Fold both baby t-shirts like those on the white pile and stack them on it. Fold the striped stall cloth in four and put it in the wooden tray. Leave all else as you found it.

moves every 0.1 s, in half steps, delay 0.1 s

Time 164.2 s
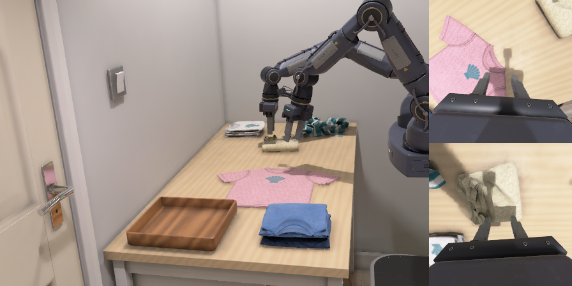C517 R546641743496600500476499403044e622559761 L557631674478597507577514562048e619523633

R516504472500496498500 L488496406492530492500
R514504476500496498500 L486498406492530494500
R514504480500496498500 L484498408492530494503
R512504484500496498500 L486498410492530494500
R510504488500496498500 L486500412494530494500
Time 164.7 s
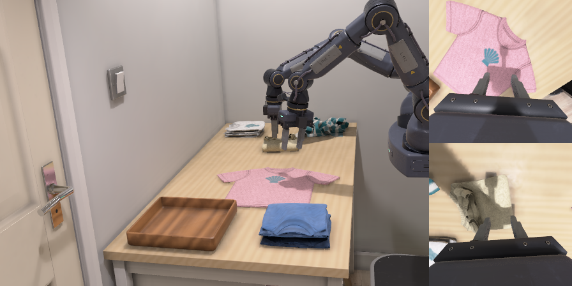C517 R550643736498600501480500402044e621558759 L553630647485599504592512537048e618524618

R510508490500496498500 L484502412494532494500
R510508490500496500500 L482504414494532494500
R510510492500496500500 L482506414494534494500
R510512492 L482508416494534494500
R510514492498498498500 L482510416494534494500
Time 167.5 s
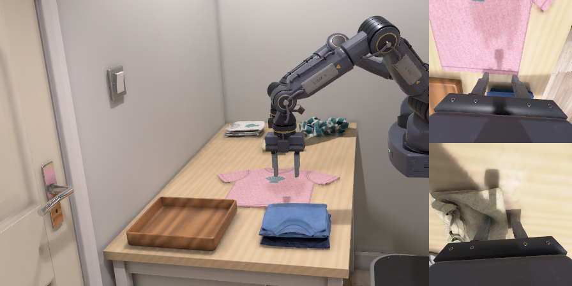C517 R554655730500600500486500401045e619562758 L542635599500600500596500472051e611537600

hold
R502498500
hold
R502500500
R502504500
hold
R502502502
R502502502
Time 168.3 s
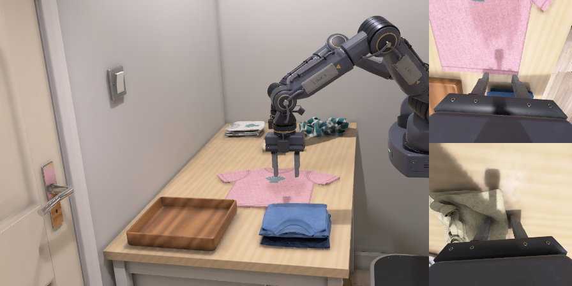C517 R554656730500600500486500401045e619562758 L542635599500600500596500472051e611537600

R502504500
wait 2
R502504500
R502504500500500500495
R504504502
R504504504498500500490
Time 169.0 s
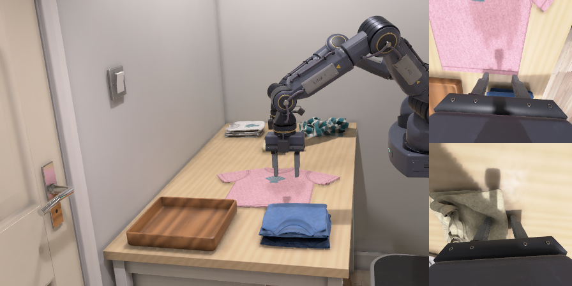C517 R554656730500600501486501401045e619562758 L542635599500600500596500472051e611537600

R504504506
R502504504498500500490
R502504504
R504504504498500500497
R504504504
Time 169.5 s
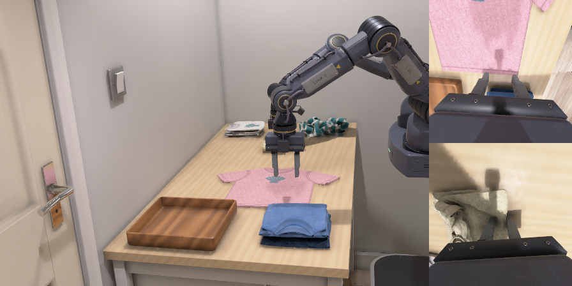C517 R554656731500600500486500401024e619562759 L542635599500600500596500472051e611537600

R504506504500500500494
R504504506
R504504506498500500494
hold
R504504504500500500496
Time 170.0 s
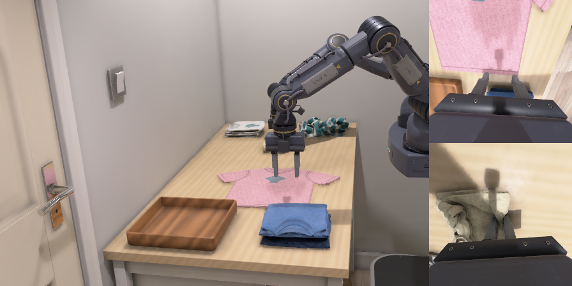C517 R554656732500600500485500401013e619562760 L542635599500600500596500472051e611537600

R504504506
R504504506500500500495
R504506508
R504504508
R504504508
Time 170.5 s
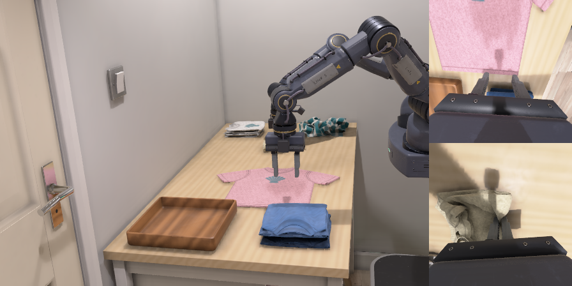C517 R554656733499600500485500401006e620562760 L542635599500600500596500472051e611537600

hold
R504506506500500500490
hold
R504504504
R504504504
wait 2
R504498506
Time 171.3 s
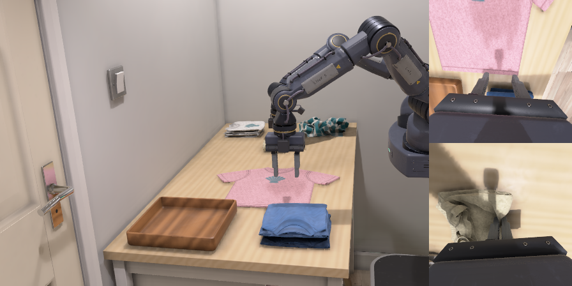C517 R554656734499600500485500401005e620562761 L542635599500600500596500472051e611537600

R504488508
R504476510500498498500
R504466510
R504456514
R504450518
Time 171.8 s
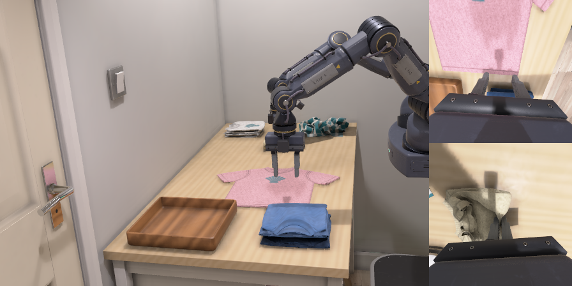C517 R555650736500600500486500401005e621560761 L542635600500600500596500472051e611537600

R506446520
R506448520
R504446522
R504446524
R506442524500502500500
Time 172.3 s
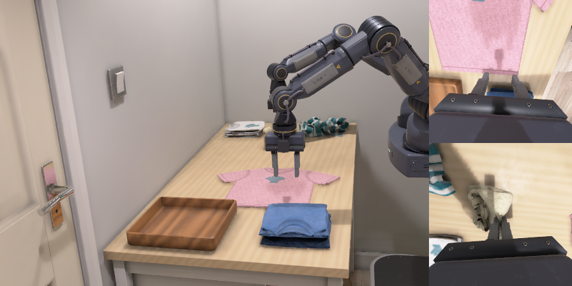C517 R555636742500600500486500401005e626553764 L542635600500600500596500472051e611537600

R506444524
R506444526500504498500
R506448528
R506454526500504500500
R504456526
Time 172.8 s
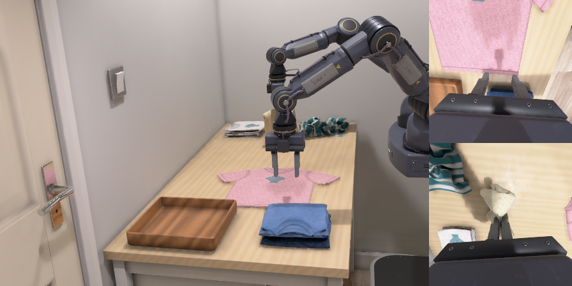C517 R556621748501600500484500401005e631548765 L542635600500600500596500472051e611537600

R504462524500506500500
R504468522500508500500
R502472520500510502500
R502474520502514504500
R500474520502520508500
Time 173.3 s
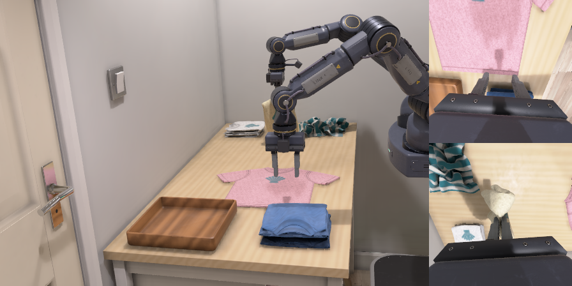C517 R557612754500600500476500403005e634545766 L542635600500600500596500472051e611537600

R500476518502526510500
R500478518500528510500
R500478518500530510500
R498480520500532512500
R498480518500534514500
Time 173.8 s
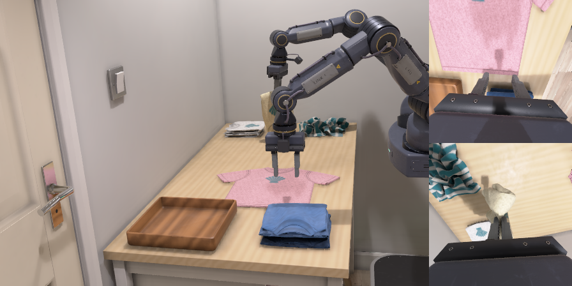C517 R556606759491600502452498412005e638540767 L542635600500600500596500472051e611537600

R498482518500534514500
R498484518498532514500
R496486520498530516500
R496488520498530516500
R496490520496528514500
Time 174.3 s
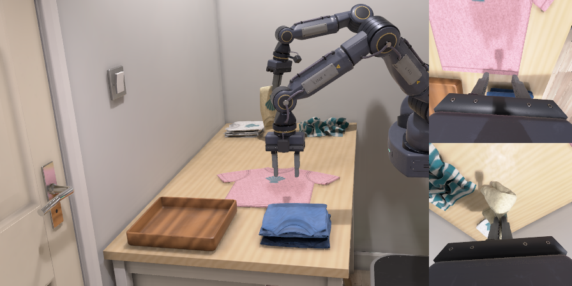C517 R554602764479597506429489431004e644536767 L542635600500600500596500472051e611537600

R496490522496526514500
R496490522496526514500
R496490522496526514500
R494492524496524514500
R494492524494524516500
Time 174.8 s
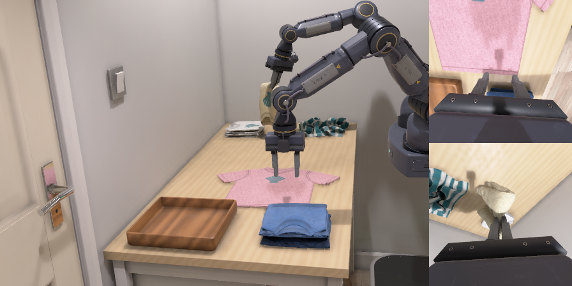C517 R553600770468594509416476451004e649533768 L542635600500600500596500472051e611537600

R494492524494524516500
R492492524494524516500
R490492524494522516500
R490492526494522518500
R490494526492522518500
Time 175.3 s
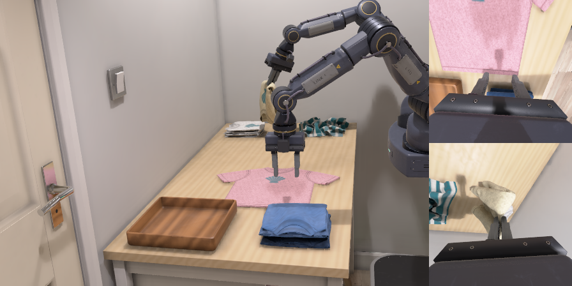C517 R550598777457589512412461472004e652531769 L542635600500600500596500472051e611537600

R490494526492522518500
R490492526492522518500
R488492528492522518500
R488496528490520518500
R486496526490518520500
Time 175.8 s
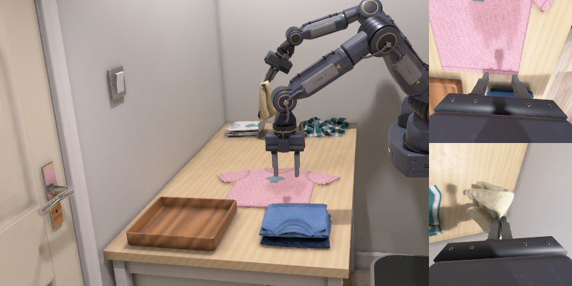C517 R546597784445582516416445493004e655530770 L542635600500600500596500472051e611537600

R486496528490518520500
R488496530490518520500
R488498526490516518500
R490498520492514514500
R494498514494510510500
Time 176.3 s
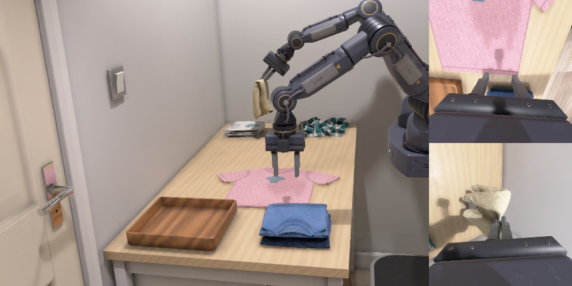C517 R542597791434573518427432512004e655531771 L542635600500600500596500472051e611537600

R498498508498506508500
hold
hold
hold
R502498500498500500500
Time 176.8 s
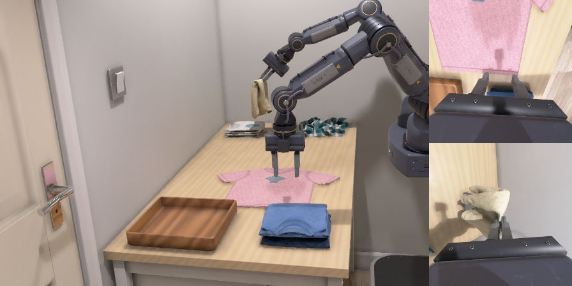C517 R541597793432571520431429516004e655531771 L542635600500600500596500472051e611537600

hold
hold
hold
hold
hold
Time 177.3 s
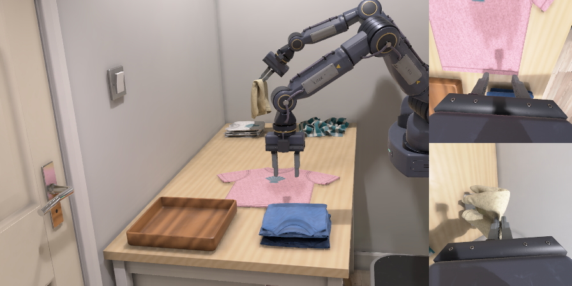C517 R541597793432571519431430516004e655531771 L542635600500600500596500472051e611537600

hold
hold
hold
hold
hold
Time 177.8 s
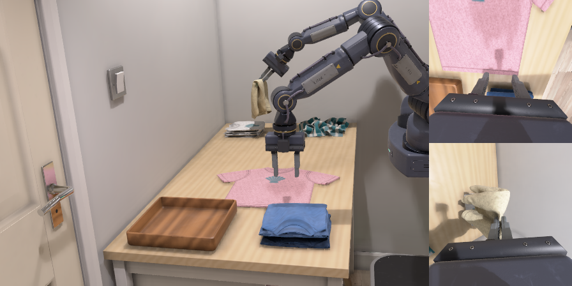C517 R541597793432571519431430516004e655531771 L542635600500600500596500472051e611537600

hold
hold
hold
hold
hold
hold
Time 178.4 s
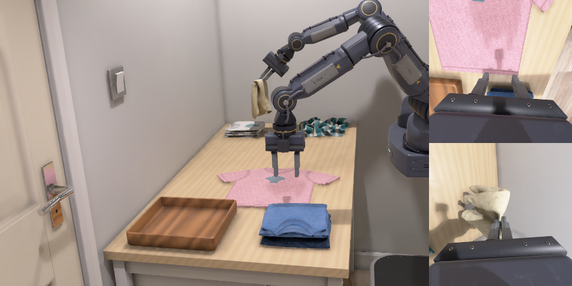C517 R541597793432571519431430516004e655531771 L542635600500600500596500472051e611537600

hold
hold
R498498502
R494498506502502502500
R486498512502502504500
R480498514502502506500
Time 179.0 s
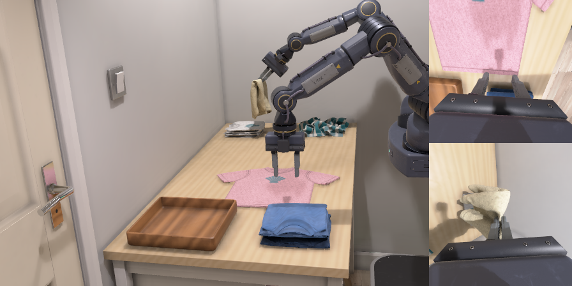C517 R540597794432570520431429516004e654531771 L542635600500600500596500472051e611537600

R472498518502504508500
R468500520502506508500
R468500522504504508500
R468500522504504510500
R468500522504504510500
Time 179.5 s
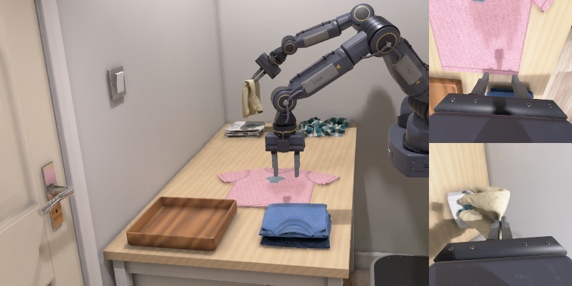C517 R531597799428565524437424516004e648535771 L542635600500600500596500472051e611537600

R468500522504504510500
R468502520504504510500
R468504518502502510500
R468502518502502510500
R468502518504502512500
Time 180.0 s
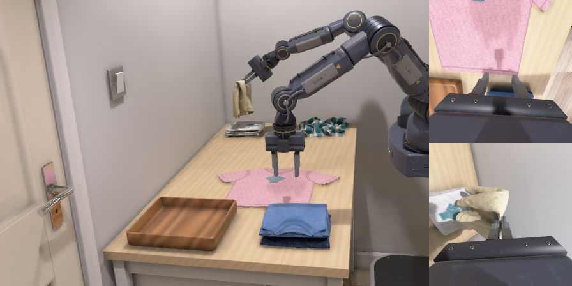C517 R522598805424558528444419516004e641541771 L542635600500600500596500472051e611537600

R468502516504502512500
R466504518504500512500
R464506518504500514500
R462508518504500514500
R462508516504500514500
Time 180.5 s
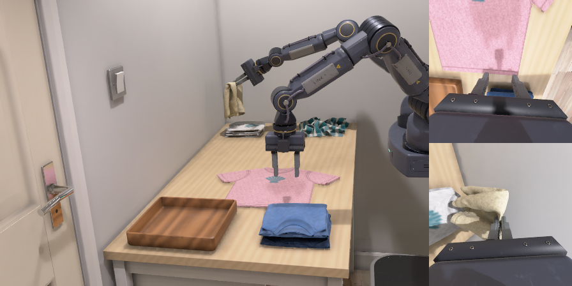C517 R512600810418548530453413513004e634550772 L542635600500600500596500472051e611537600

R464510516504500516500
R468512514504500516500
R472514512504500512500
R482518508502500510500
R490524506502500508500
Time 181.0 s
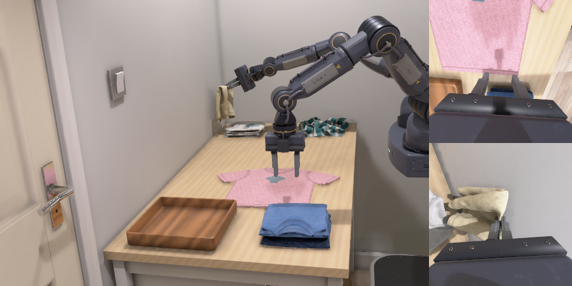C517 R502604813413538532464407510004e627561772 L542635600500600500596500472051e611537600

R496530504
R500532500
R512528496500502500500
R524520492498500496500
R536514488498500490500
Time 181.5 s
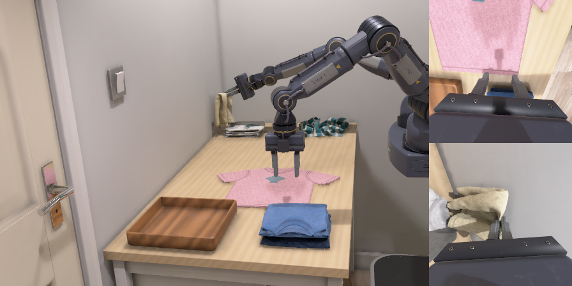C517 R502612813412536532466407510004e623565770 L542635600500600500596500472051e611537600

R546514490496500488500
R544514486496500488500
R542516488496500490500
R538520490498500490500
R536520490498500490500
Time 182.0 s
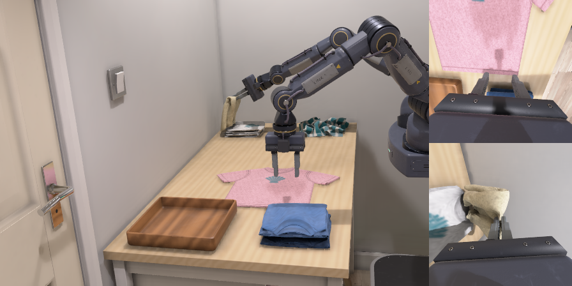C517 R513617811416545531457411513004e628555768 L542635600500600500596500472051e611537600

R534520488498500492500
R534520490498500494500
R530522492498500494500
R524518492498500494500
R518512494498500496500
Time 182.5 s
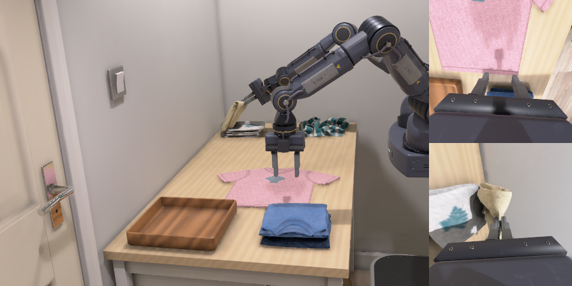C517 R521623808420551530450414514004e630550766 L542635600500600500596500472051e611537600

R512506496498500498500
hold
hold
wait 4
R506500500
R508504498
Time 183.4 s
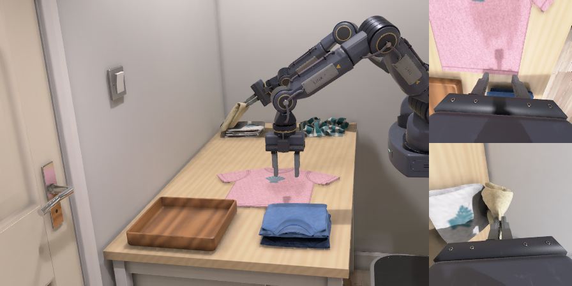C517 R523624807420553529449415515004e630549766 L542635600500600500596500472051e611537600

R512506496
R516510496
R522512496
R524516494502502500500
R524518494
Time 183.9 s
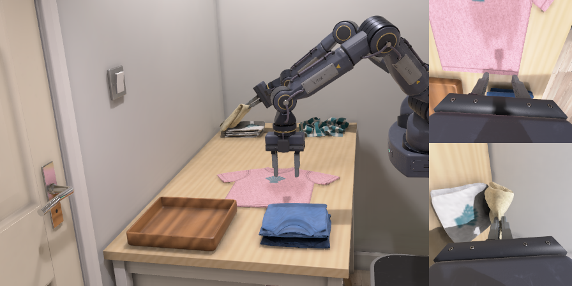C517 R526627806420553529449415515004e630548763 L542635600500600500596500472051e611537600

R522518492
R522520494
R522520494
R520520494
R520520496
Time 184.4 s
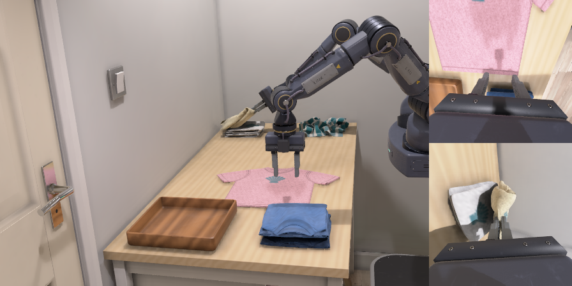C517 R532633804421553530449415515004e627547758 L542635600500600500596500472051e611537600

R520520496
R520520494
R518522494502500502500
R516522496502500504500
R514520496
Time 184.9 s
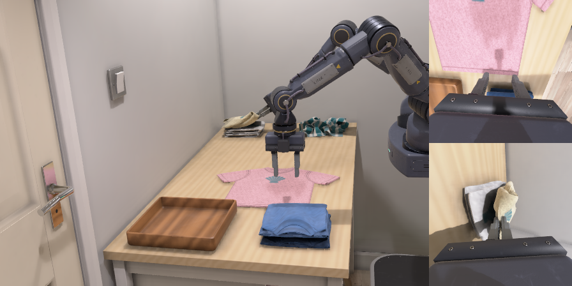C517 R537638803420552531450415514004e625549755 L542635600500600500596500472051e611537600

R512516496500500502500
R510512498500500502500
R506506498
R504502500
hold
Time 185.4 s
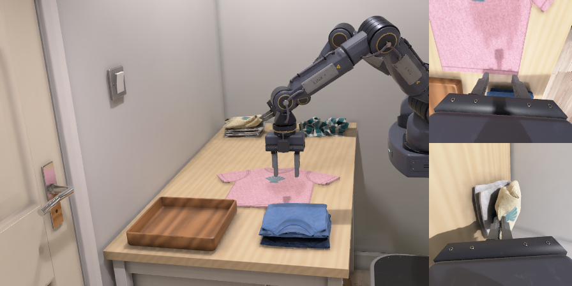C517 R539643802419550531451414514004e623551753 L542635600500600500596500472051e611537600

hold
R504498498498498502500
R506498498498496504500
R510498498498494504500
R512498496498492506521
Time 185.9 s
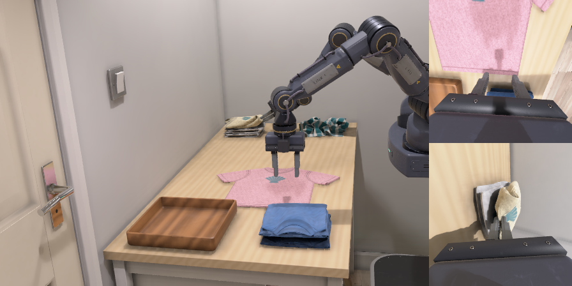C517 R540643802418549529453413514004e623551754 L542635600500600500596500472051e611537600

R510496496
R508494498500498504523
R510494498
R514494498
R520494496
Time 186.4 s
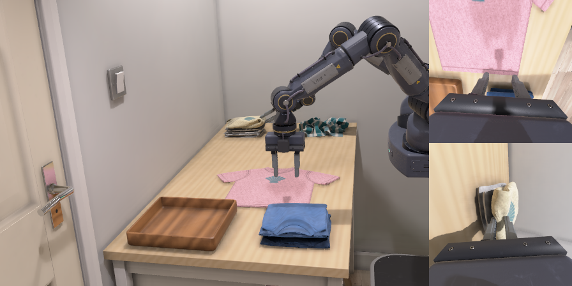C517 R542642801416547526455412513024e625550757 L542635600500600500596500472051e611537600

R524494494
R526494494
R526494494
R522492494
R520492494
